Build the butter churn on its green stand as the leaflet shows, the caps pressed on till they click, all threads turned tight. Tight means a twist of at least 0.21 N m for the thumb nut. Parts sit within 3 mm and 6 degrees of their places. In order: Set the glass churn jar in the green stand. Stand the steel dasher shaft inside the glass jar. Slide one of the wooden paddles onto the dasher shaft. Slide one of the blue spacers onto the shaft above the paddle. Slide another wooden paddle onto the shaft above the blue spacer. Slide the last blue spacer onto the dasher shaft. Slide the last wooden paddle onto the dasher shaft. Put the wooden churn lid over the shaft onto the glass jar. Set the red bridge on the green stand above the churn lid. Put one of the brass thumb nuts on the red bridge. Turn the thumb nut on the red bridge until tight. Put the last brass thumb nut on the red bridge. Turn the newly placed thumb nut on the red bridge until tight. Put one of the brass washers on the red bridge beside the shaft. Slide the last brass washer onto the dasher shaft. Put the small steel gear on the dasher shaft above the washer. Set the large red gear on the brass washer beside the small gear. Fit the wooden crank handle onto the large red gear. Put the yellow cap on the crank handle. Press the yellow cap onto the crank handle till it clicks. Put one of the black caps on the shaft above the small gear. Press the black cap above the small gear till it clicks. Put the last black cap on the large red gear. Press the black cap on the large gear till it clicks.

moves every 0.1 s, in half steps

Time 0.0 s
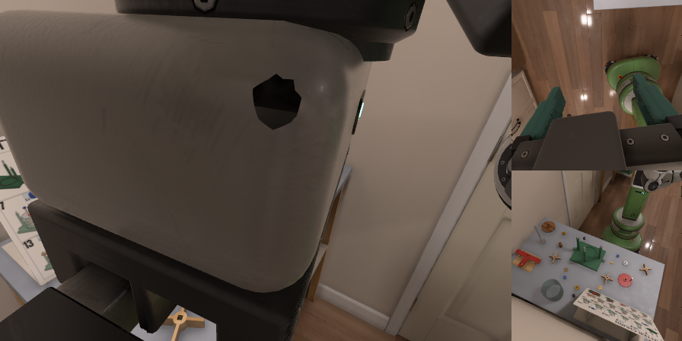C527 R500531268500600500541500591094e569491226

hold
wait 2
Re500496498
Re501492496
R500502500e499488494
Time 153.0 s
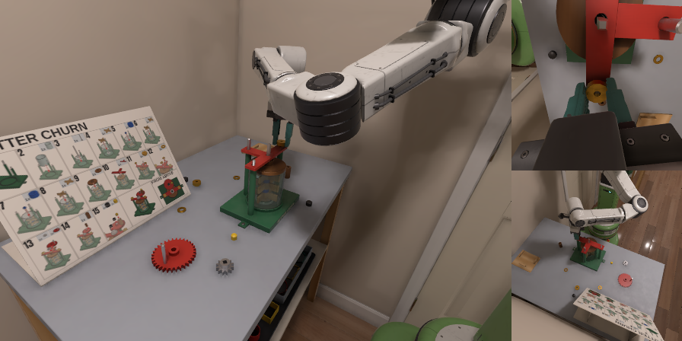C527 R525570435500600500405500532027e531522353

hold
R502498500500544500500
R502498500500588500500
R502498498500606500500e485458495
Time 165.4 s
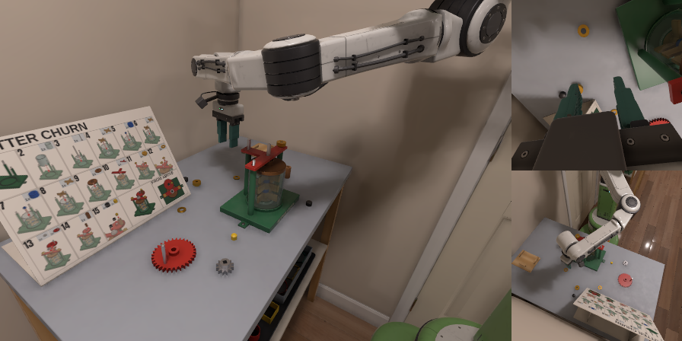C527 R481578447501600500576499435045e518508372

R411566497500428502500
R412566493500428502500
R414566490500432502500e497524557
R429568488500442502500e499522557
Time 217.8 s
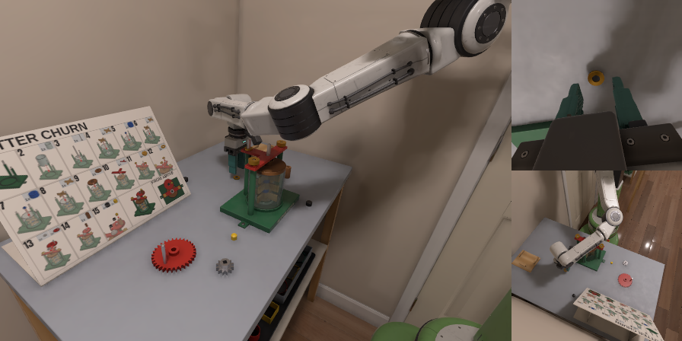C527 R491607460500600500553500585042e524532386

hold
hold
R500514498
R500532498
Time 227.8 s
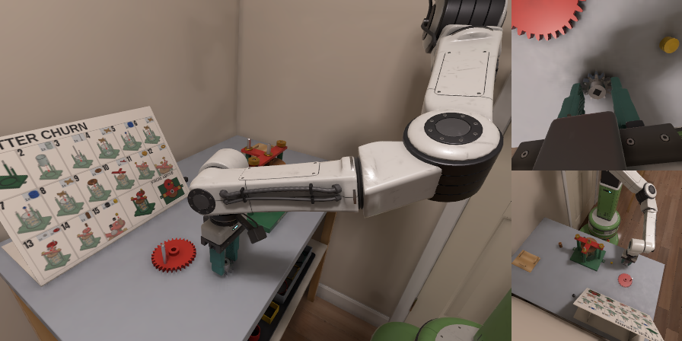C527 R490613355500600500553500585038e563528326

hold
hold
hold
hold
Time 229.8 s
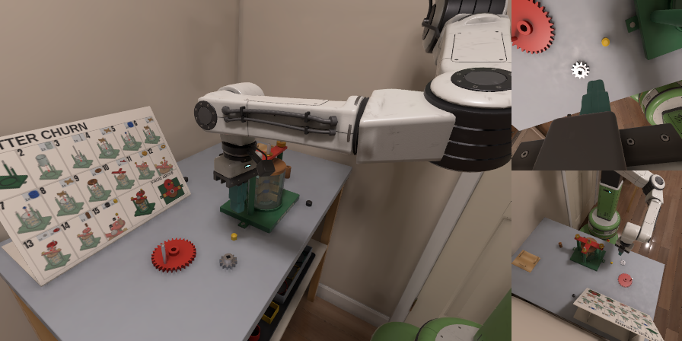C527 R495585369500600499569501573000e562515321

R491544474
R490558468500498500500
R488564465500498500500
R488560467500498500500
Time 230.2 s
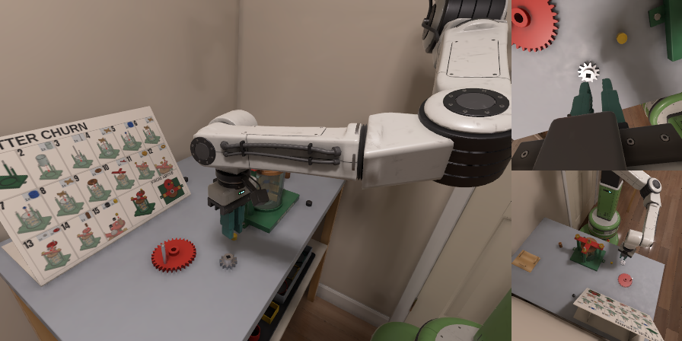C527 R493598362500600500567500574021e563520323

R491546474500498500500
R493530482
R498514491
hold
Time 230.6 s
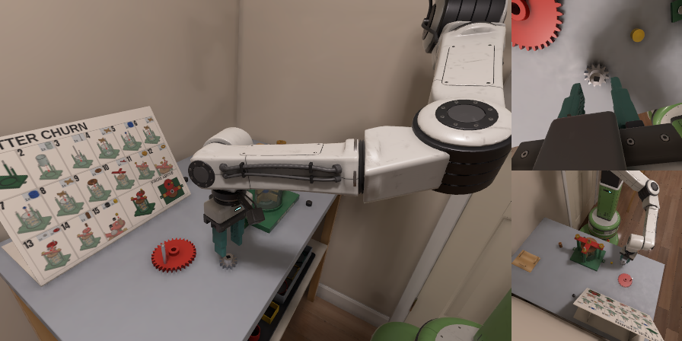C527 R492604359500600500567500574038e563524324

hold
hold
R500518500
R500536500e498512508
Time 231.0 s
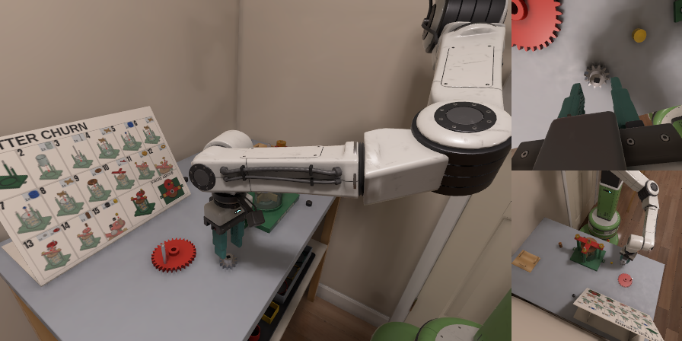C527 R492606359500600500567500574038e564524324

R500542500e498516510
R500536498e500516508
R500522500e501510506
Re502504502
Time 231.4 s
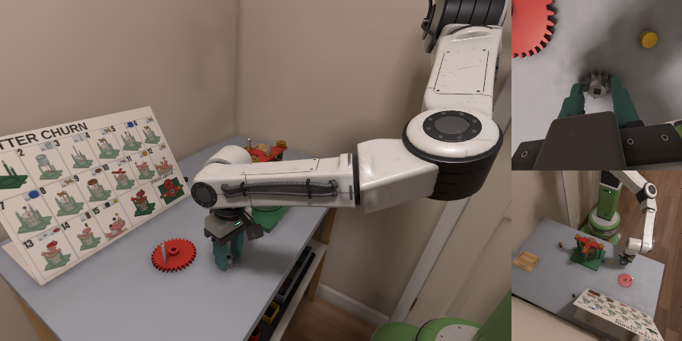C527 R492612359500600500567500574038e563527326

hold
R502500502502498500462
hold
R500498500500500500500
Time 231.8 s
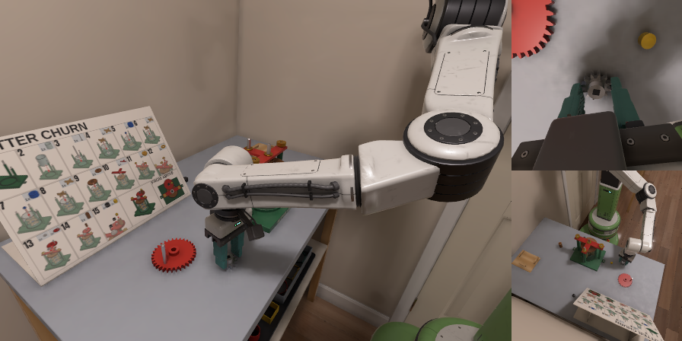C527 R492613359500600501566500575038e564528326

hold
hold
R500500500
hold
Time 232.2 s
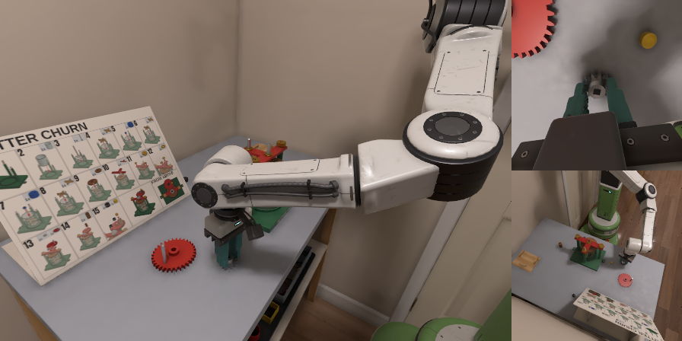C527 R492612359500600500566500575024e563528326

hold
hold
hold
hold
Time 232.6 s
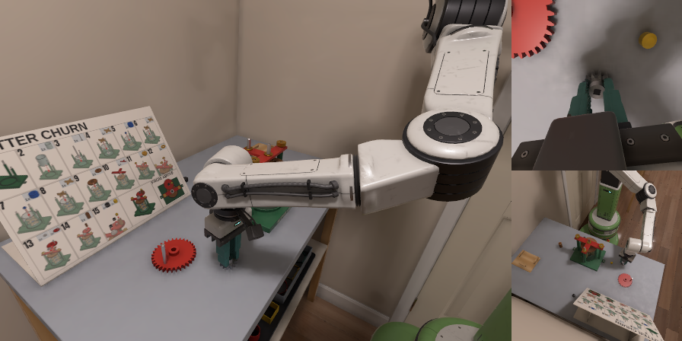C527 R492612359500600500566500575021e563528326

hold
R502482502
R503464505500502500500
R512442512500508500500
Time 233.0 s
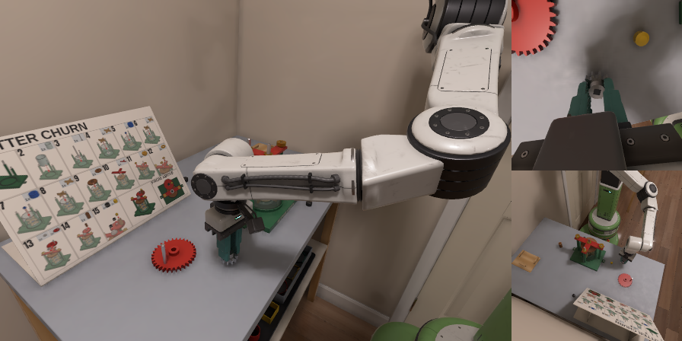C527 R492607360500600500568500574021e564526325

R523426527500516500500e506460477
R534418537500520500500e505452474
R538418546500524500500
R538418548500526498500
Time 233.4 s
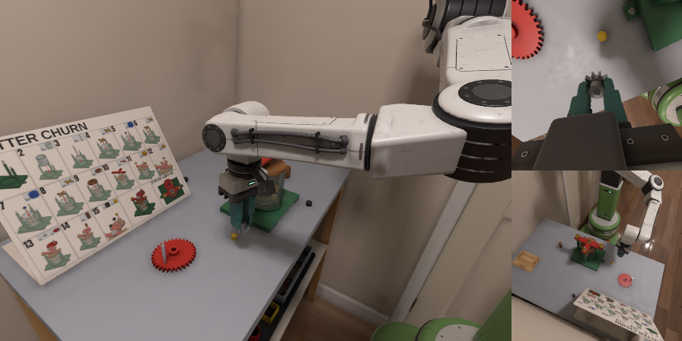C527 R499590368499600500578501562021e565517320

R537416550500526498500
R533416551500526498500
R531416553500526500500
R530418555500526500500
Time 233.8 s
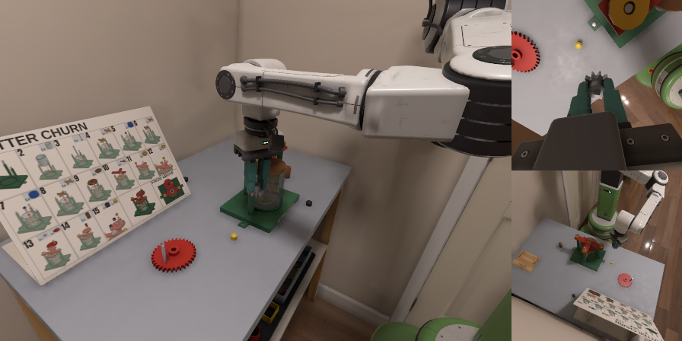C527 R506572379499600500589501546021e563509319

R530422559500526500500e471458505
R526432564500528498500e459460514
R525446570500530498500e453470522
R522462576502534500500e449482531
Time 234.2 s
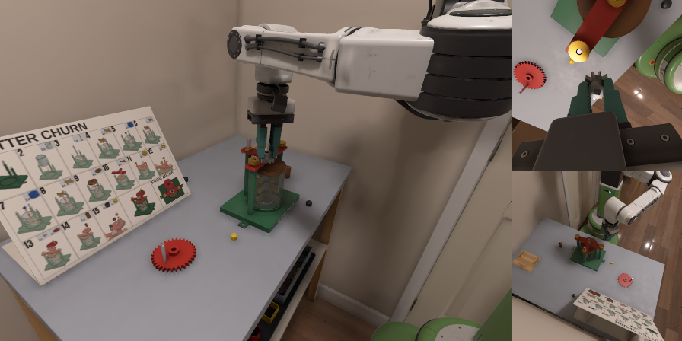C527 R512559393500600500597500526021e555501321

R520474579500536500500e444490536
R517484583500536500500e438492545
R512490584500536500500e435492555
R509492581500534500500
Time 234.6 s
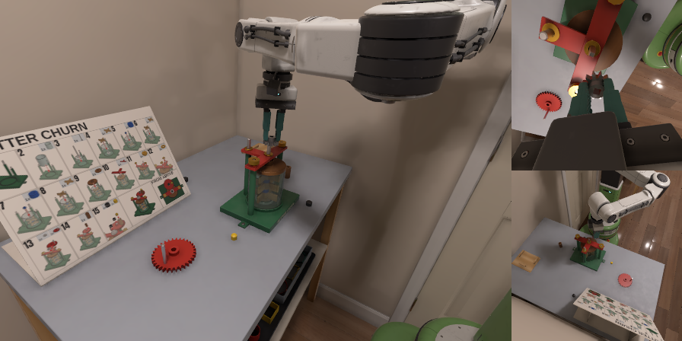C527 R515556411500600500600500499021e542499331

R504494574500530500500
R502496555502522500500
R501498537502514500500
R501498518500508500500
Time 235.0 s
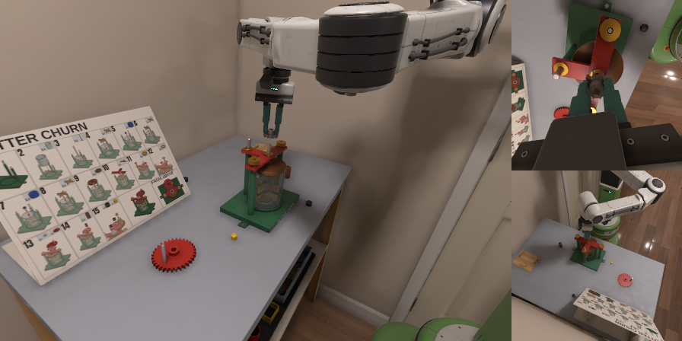C527 R515555422500600500599500484021e533499340

R501498506
hold
hold
hold
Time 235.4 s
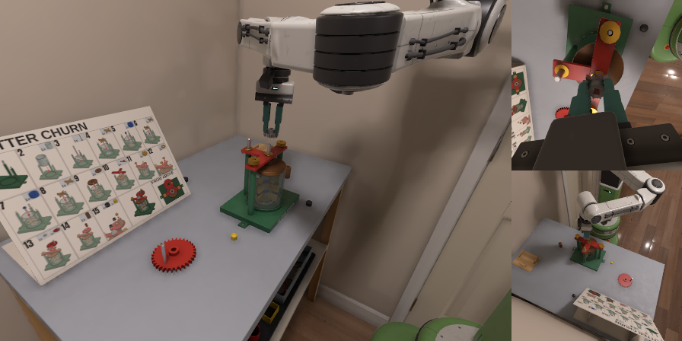C527 R515555422500600500599500483021e532499341

hold
R499502496500498500500
R499506494500496500500
R500508492500496498500
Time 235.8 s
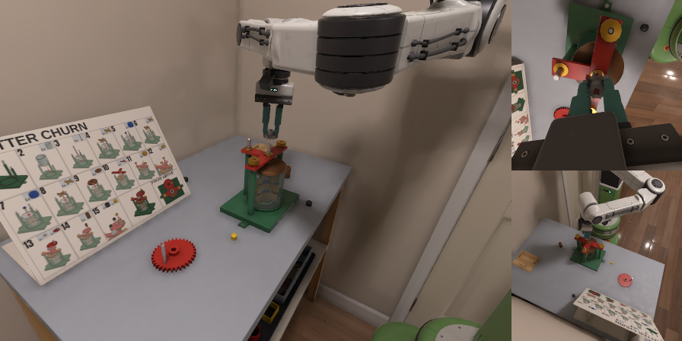C527 R515556421500600500599500485021e533499341

R500508492500496500500
R499508494500494500500
R499508494500494500500
R498508491500496500500
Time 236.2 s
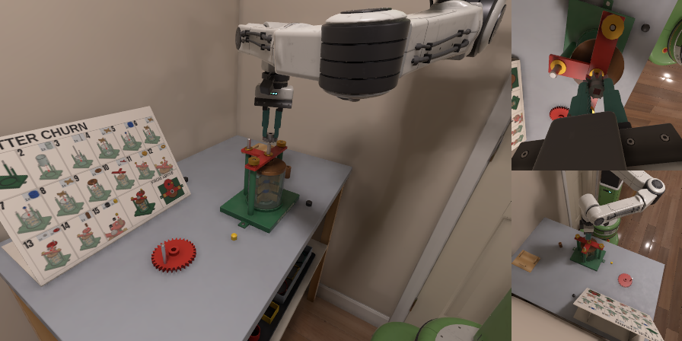C527 R515558419500600500599500489021e534501339

R497508493500496500500
R499508496
R500510498
R500510498
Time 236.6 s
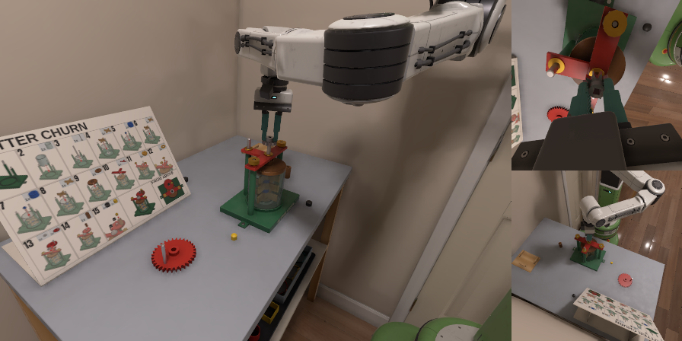C527 R515560418500600500600500490021e535502339

R500510500
hold
hold
R502500500
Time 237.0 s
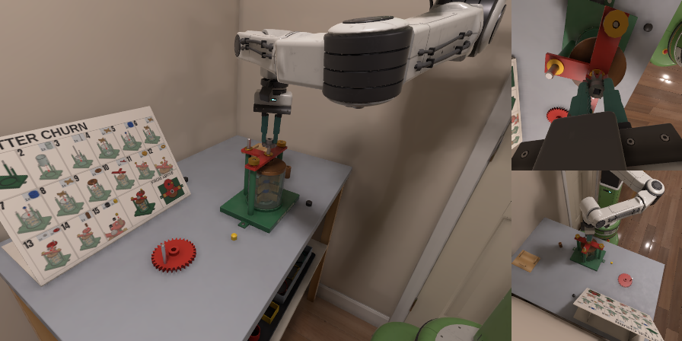C527 R514561418500600500600500490021e535503339

R502510500
R500522500
R500526500
R502524500502500500510e504508499
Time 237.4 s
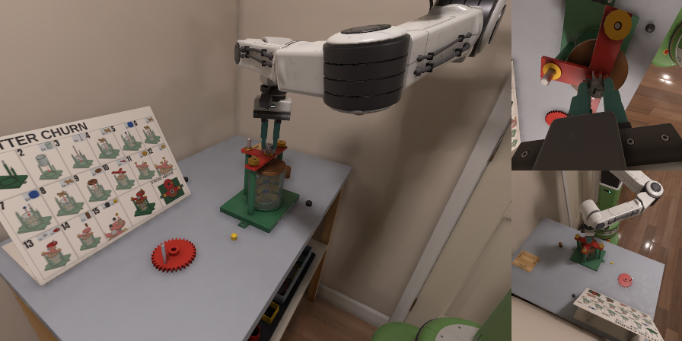C527 R515565418500600500600500490021e535505339

R500514500
R500504500
R500500500
hold
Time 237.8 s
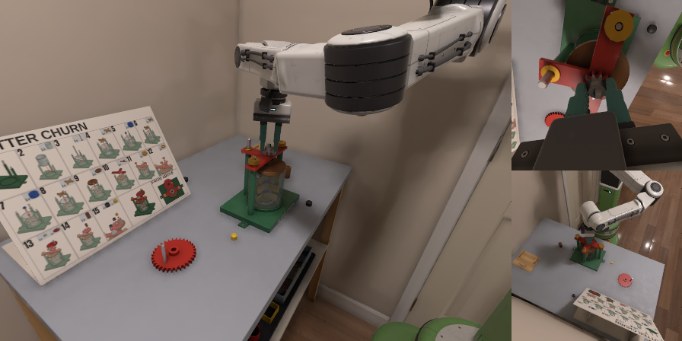C527 R515567418500600501600500490030e536505338

hold
hold
hold
R500482500
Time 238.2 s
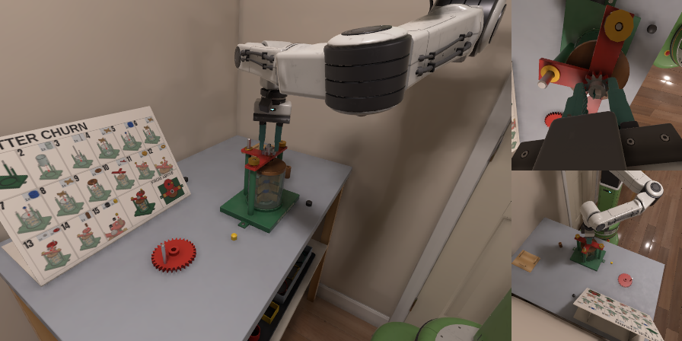C527 R515567418500600501600500490031e536505338

R497464495500500500510
R480458478500510500500
R459466458500520500500
R440484440500530500500
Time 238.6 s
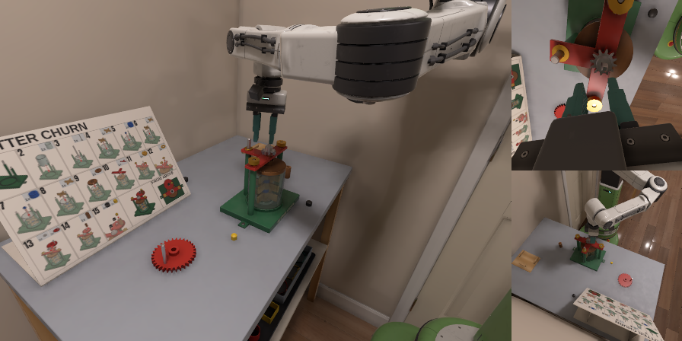C527 R509559412500600501598500481031e537500335

R430500432500534500500
R424512427500536500500e521488477
R427518425500536500500e515490485
R430528428500536500500
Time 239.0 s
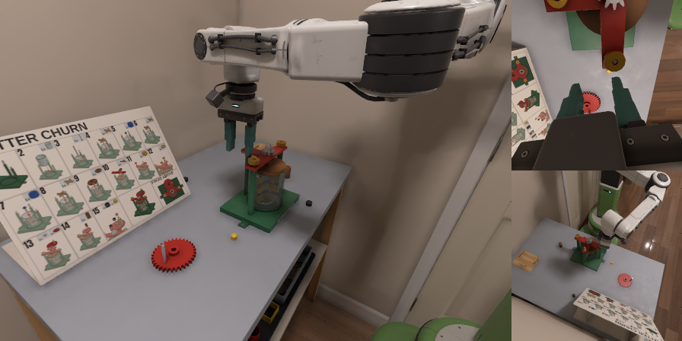C527 R493562397501600501590500456041e542498331

R432538430500536502500
R435550437500534502500
R436556439500530502500
R438562441500530502500e494522511
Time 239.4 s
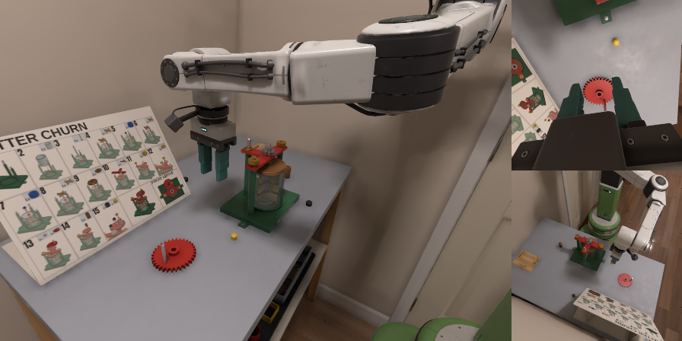C527 R479573382500600501577500436041e543502331

R440564440500530502500
R442566442500530500500
R442566442500530500500
R443562446500528502500
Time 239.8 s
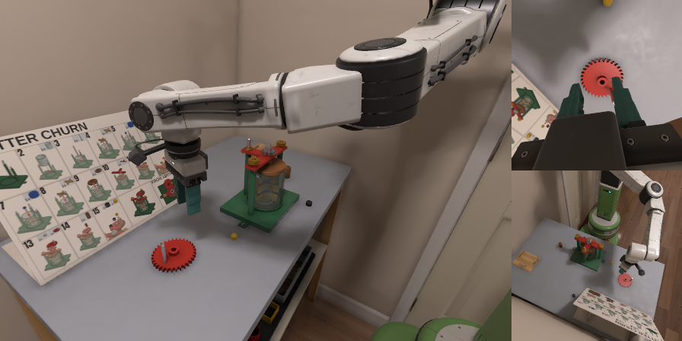C527 R466587369501600501561500421041e540509335

R450556452500526502500
R464546467500518502500
R479534482500510502500
R491518494
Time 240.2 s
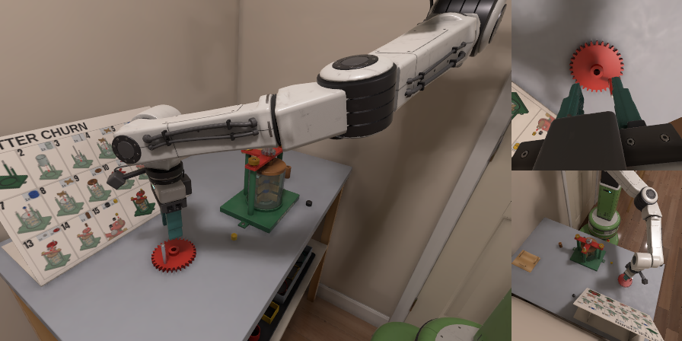C527 R460596363500600501551500414041e536514341

hold
hold
hold
R500516500498502500500
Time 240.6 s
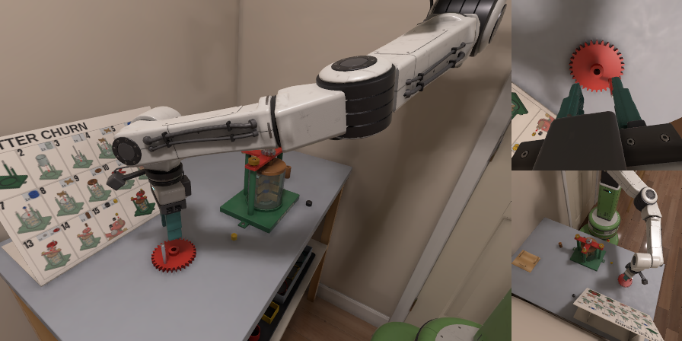C527 R460597363500600500551500414041e536514342

R500536500e493512515
R500554500e494522521
R500560500e495530524
R500554500e498530522
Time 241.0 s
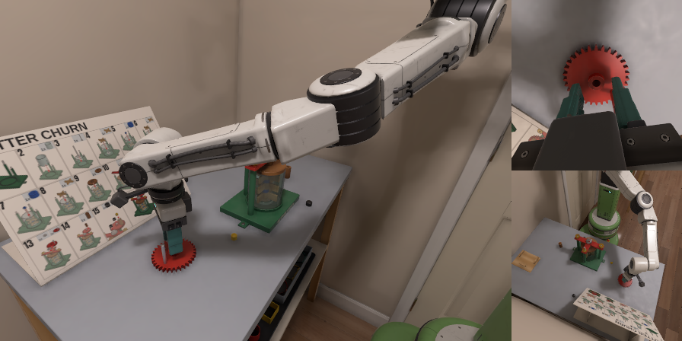C527 R460608363501600500551500414041e535519346

R500542502e498522520
R500520500
R502508500
hold
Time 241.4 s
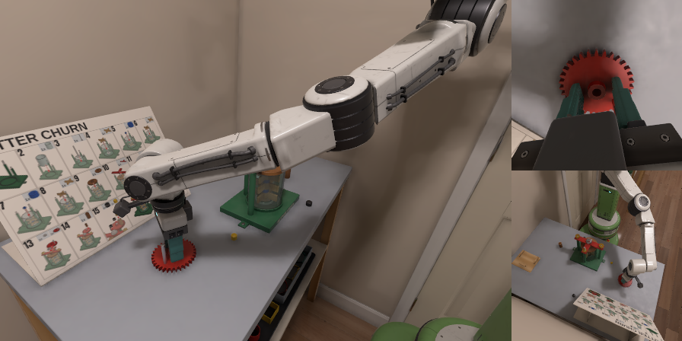C527 R460613363500600500551500414041e534522349

R500498500500500500460
hold
hold
hold
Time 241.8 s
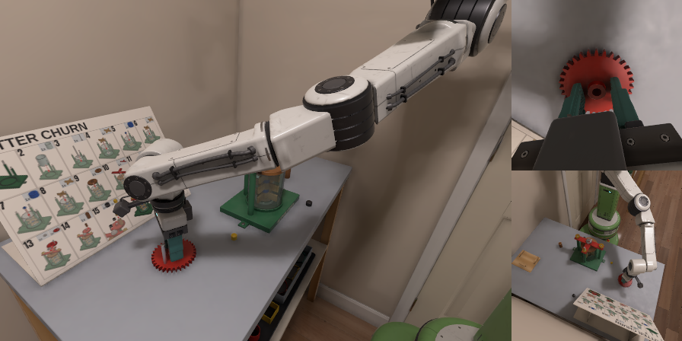C527 R460612363500600500551500414037e534522349

hold
hold
hold
hold
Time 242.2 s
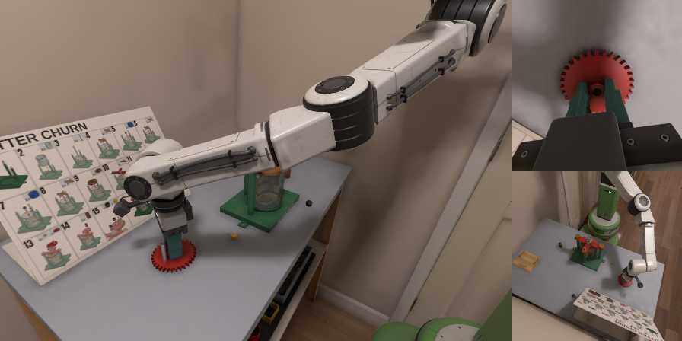C527 R460612363500600500550500414023e534522349

hold
hold
R502482502
R503462505500496500500
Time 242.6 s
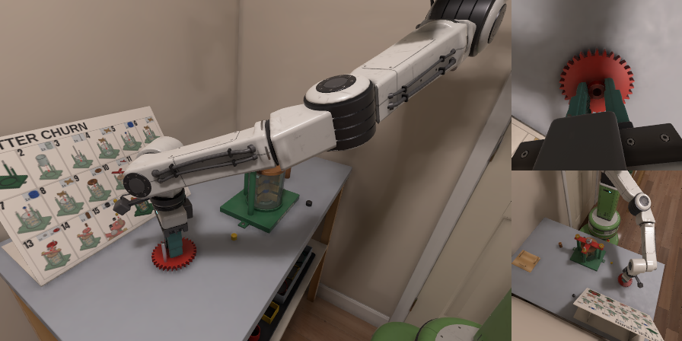C527 R460610363500600500551500414023e535521348

R511442516500476500500
R522430533500454500500
R530424544500440500500e513462462
R535426551500432500500e510462469
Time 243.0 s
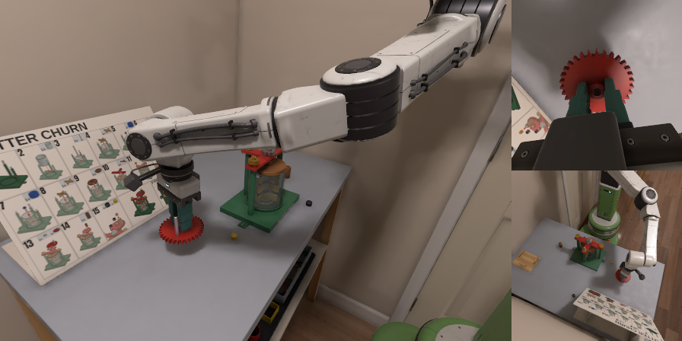C527 R464596370500600500577500436023e537515341

R537428554500428500500e509466475
R536426556500428500500e506470481
R536424556500428498500e503472486
R536426556500426498500e500474492
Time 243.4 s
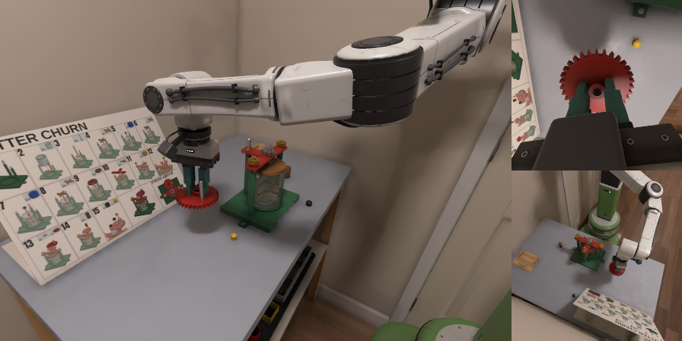C527 R472580382500600500599500485023e539508336

R534426555500426500500e497470493
R536426556500428500500
R536426556502428500500
R537432554502426498500
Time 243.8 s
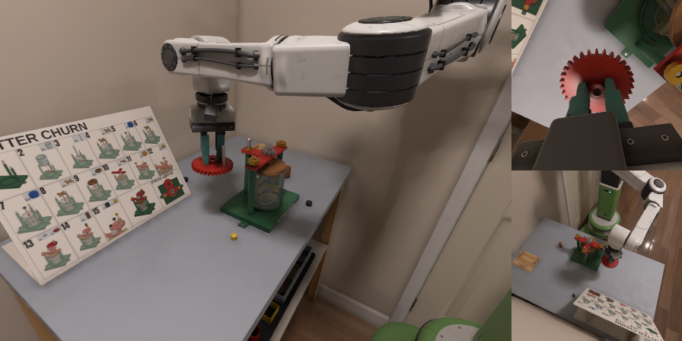C527 R480565394499600500593501537023e538503335

R535444553500426498500e488482508
R534458555500428500500e483484515
R536470556500428500500e485494515
R537478554500426500500e484504519
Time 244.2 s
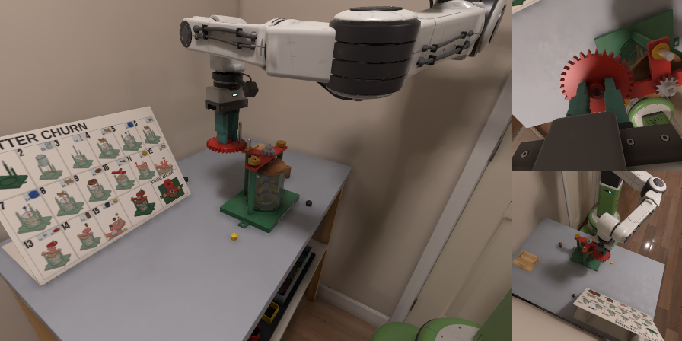C527 R487557406500600500560500580023e535500338

R535486553500426500500e484508521
R536492556500428500500e483512523
R536494556500428500500e483516525
R535498553500428500500e483516527
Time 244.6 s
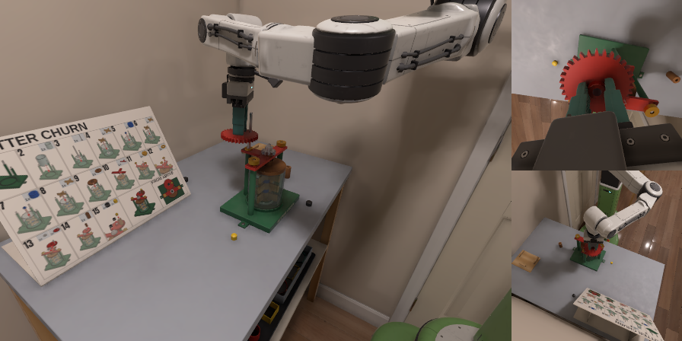C527 R495555417500600500511501599023e531503343

R533500551500430500500e482514529
R530500546502438500500e485514528
R522504533502456500500
R513508519500474498500
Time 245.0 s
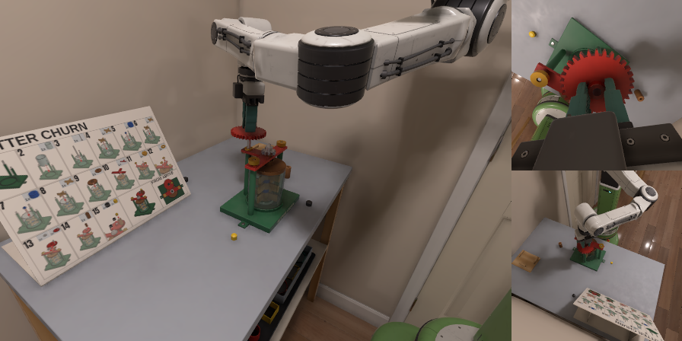C527 R500557426500600500473500596023e528506348

R506504509500488498500
R504500503500496500500
hold
hold
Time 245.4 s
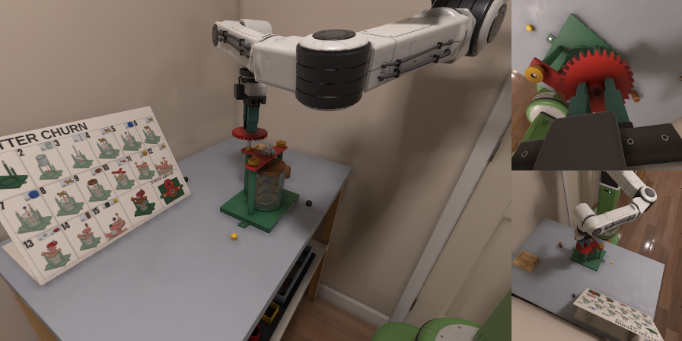C527 R501557426500600500469500595023e528507349

R498500500
R500504500500498500500
R500508500500494500500
R500508500
